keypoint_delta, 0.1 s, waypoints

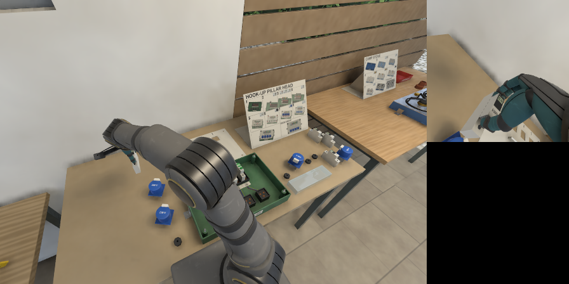R -301 506 444, 1 100 -1, -42 1 91, 39, tips 13 9 104, 17 61 105, 4 61 105. Base. Camera 730, 0 70 71, 100 0 0

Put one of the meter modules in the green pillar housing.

R503499499491500515504499489t501524495i500485496m500491497 B497489500
